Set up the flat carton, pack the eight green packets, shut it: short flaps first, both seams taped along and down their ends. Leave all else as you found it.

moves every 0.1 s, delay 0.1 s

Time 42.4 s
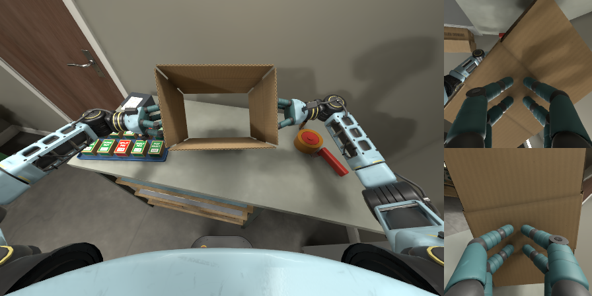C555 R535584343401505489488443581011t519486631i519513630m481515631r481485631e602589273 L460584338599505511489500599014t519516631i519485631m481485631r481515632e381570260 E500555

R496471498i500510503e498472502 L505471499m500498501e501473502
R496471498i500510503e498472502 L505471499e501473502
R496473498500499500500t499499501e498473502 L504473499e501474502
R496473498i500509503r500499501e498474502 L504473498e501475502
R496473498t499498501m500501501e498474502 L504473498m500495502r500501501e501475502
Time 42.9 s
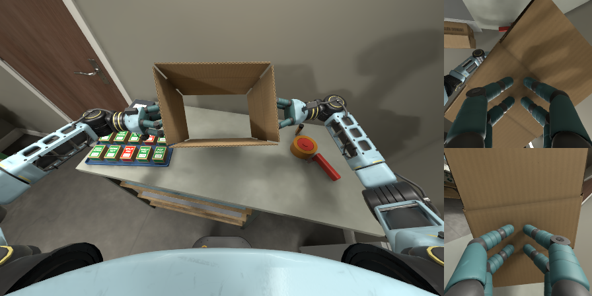C555 R535584343401505489488443581013t519486631i519516631m481516632r481486631e602590273 L461584338599505511489500599014t519516631i519485631m481487631r481512630e381571261 E500555

R496473498e498474502 L504473498e501475502
R496474497i500507502e498475501 L504474498r500502501e501475502
R496474497t500498501e498475501 L504474498m500494502e501475502
R496474498m500500499e498475502 L505474498r500503501e501475502
R496474498i500506501r500498500e498475502 L505474499r500504502e501476502
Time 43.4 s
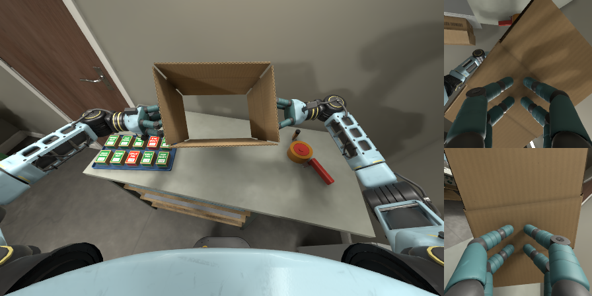C555 R535584343401505489488443581015t518485631i519516632m481516632r481486631e602590273 L460584338599505511489500599014t519516631i519485631m481487631r481512630e381571260 E500555

R496475498e498476502 L504475499e501476502
R496477498t500498500i500506501m500499500e497477501 L504477499m500493503r500505502e502478502
R496481498e496478501 L504481498m500492503e502479502
R496487498i500505502r500501500e497484501 L504487498r500506502e502485502
Lm500491503
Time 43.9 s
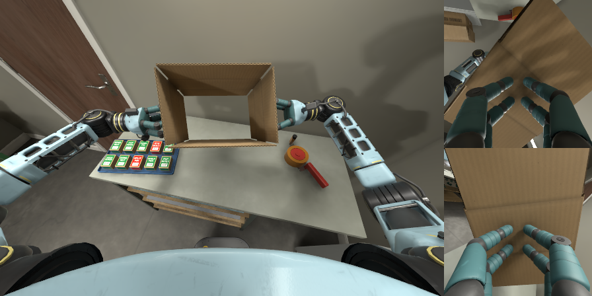C555 R535585343401505489488443581015t518484631i519516631m481515631r481484631e602590273 L461585338599505511489500599014t519516631i519485631m481487630r481513631e381571260 E500555

Lr500506502
Lr500506502
Rr500501500 Lm500490503r500507502
Rt500500501
Rt500501501
R496500498t500501500 L504500498m500490503r500507502
R495509498497500500500m500501501 L504509497497500501500m500490503
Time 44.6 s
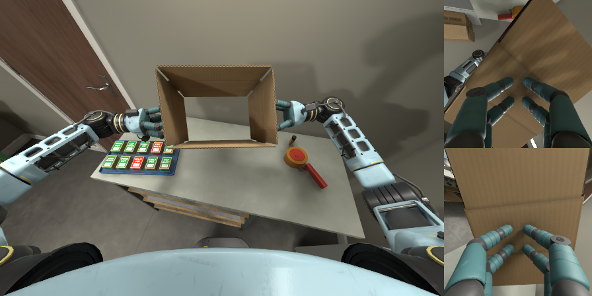C555 R535585343401505489488443581015t518484632i519515631m481515631r481485631e602590273 L460585338599505511489500599014t519516631i519485631m481486631r481515631e381571260 E500555

R495522497493500499500 L504522496494499501500
R494535496489499499500 L504534495489499500500
R493542495486499499500t500501500 L503541494486499500500m500490504
R493545495484499499500 L503544494483499500500
R493547495481499498500 L503546493481499500500
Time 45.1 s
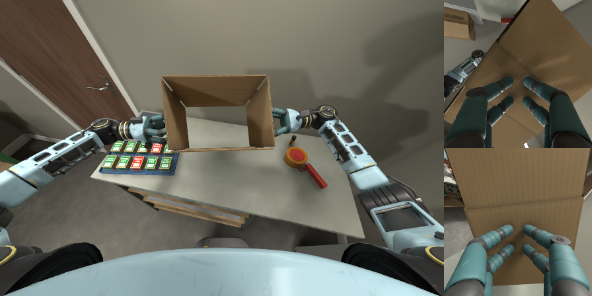C555 R534597342401503488488454588015t519485631i519515631m481514631r481485631e599592273 L460597337599505511488513598014t519516631i519485631m481485631r481516631e383575260 E500555

R493546495480498498500m500502500 L503545493480499500500m500491503
R493544495479498498500 L503543493479499500500r500503501
R493542495479499498500i500505502 L503541494479499500500m500492502r500502501
R493540495479499498500 L503539494479499500500m500493502
R493538495480499498500i500504502 L503538494480499500500r500501500
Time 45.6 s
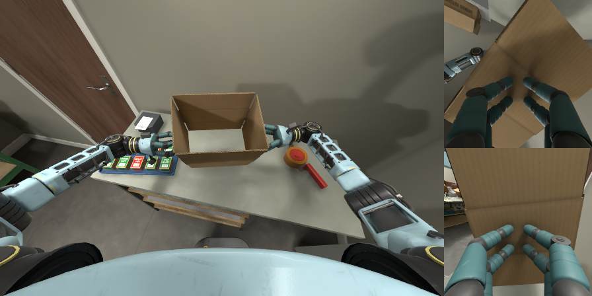C555 R534614341401501486486478597015t519485631i519516631m481516631r481485631e595595275 L459614335599506511487538592014t519516631i519485631m481483632r481518632e385579261 E500555

R493537496481499498500m500499500 L503536495481499500500
R494536496483499498500 L503535495482500500500m500494502r500501500
R494534496485499498500t500499500r500499500 L503533496484500501500r500500501
R494524497489499498500i500503502 L504524496489500501500m500495501r500499500
L504513497494500501500
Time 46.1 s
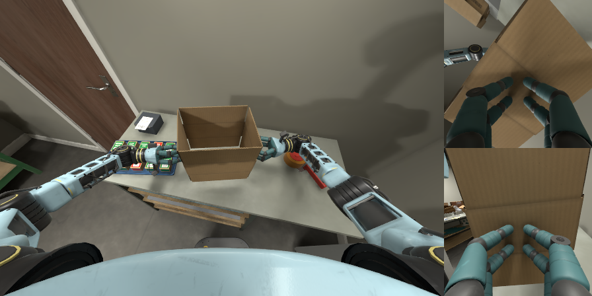C555 R533631340401498485485507599015t518485631i519516631m481515631r481485631e584596281 L458630334599508510487563577014t519516631i519485631m481483632r481517632e391586264 E500555

R495504497 Lm500496501
Lm500497501r500499500
Lm500498501
hold
Lm500499501
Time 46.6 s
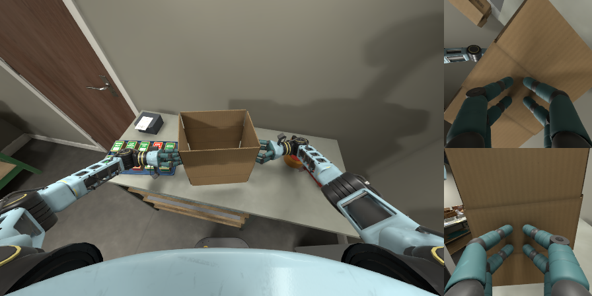C555 R533634340401498485485511598014t518484631i519515631m481515631r481485631e583596282 L458633333599508510487566574014t519516631i519485631m481482632r481517632e391586264 E500555

R496500498t500501499 L505500500r500498499
R496506498i500504501e494506503 L505506499m500500501e502506503
R496515498e493514504 L505514499m500500501r500497499e502515503
R496523498e493521505 L504523499e502522503
R496526499t500500501e494523505 L504526499m500498501e502526503
R496523499e498525502 L504524499e501525502
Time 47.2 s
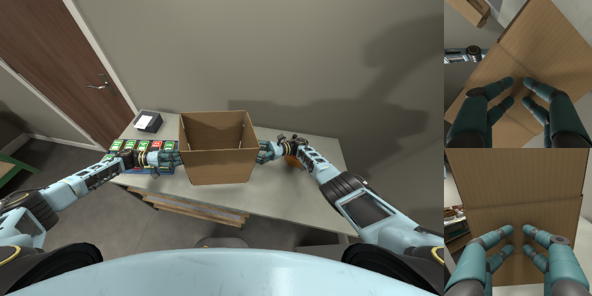C555 R532635340401499485485511598013t518485630i519515631m481515631r481485631e582597283 L458634333599508510487566574014t519516631i519485631m481486631r481515631e392588265 E500555

R496515499e501521500 L504516499e499520501
Rr500501500 Lm500496502
hold
hold
R497501498t500499500 Lm500495502
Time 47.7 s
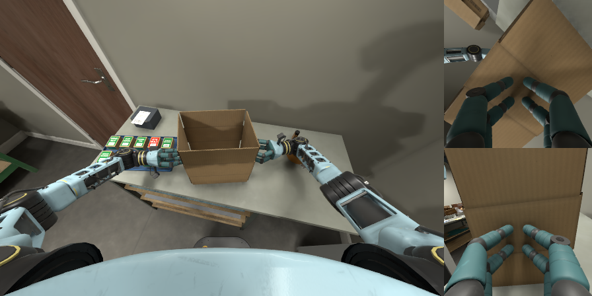C555 R532633340401499485485510598014t518485631i519516631m481514631r481485631e583596282 L458633334599508510487566574014t519516631i519485631m481486630r481514631e391586265 E500555

Lm500495503r500501501
Lm500495503
Rm500501501r500500501 L505500498m500495503r500501500
R497500501 L506500494r500501500
R498500503i500503501m500502501 L505500489m500494502
R501499504 L502498488
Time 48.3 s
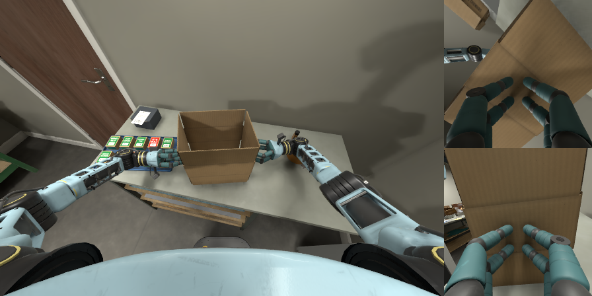C555 R532634341401499485485511598015t518485631i519516631m481514631r481486631e582596283 L458633333599508510487566574014t519516631i519485631m481486631r481515631e391586265 E500555

R505496503i500502501r500499500 L496496490
R511490502r500499500 L490490493m500495502
R516480501i500499500 L485481495m500499500
R517465500i500498499m500499500 L484465496m500503499
R516451499 L485451497m500504498
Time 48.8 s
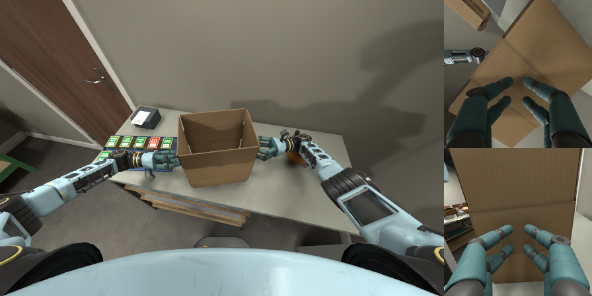C555 R537628342401499485485511598016t518485631i519517632m481516632r481485631e586594282 L454627329599509510487566574014t519516631i519485631m481481633r481515631e386581260 E500555

R515441499i500498499m500499499e539489483 L486442498
R515438499e543474491 L487439498
R514441499e542463497 L488442498
R512449498e536460501 L489449499m500501500
R509466498e523471501 L493466498
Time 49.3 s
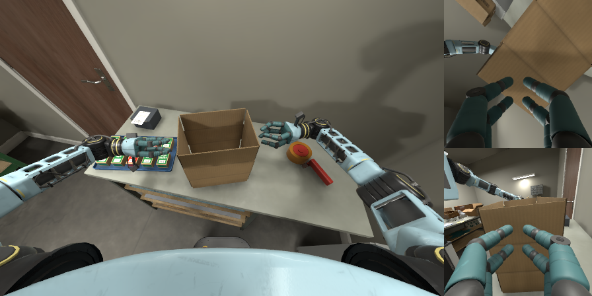C555 R542606343401500484484510598015t518485631i519515631m481515631r481485631e600587278 L449605329599509510486565574014t519516631i519485631m481484631r481515631e379570256 E500555

L496481499
R502493499
L500498499
hold
hold
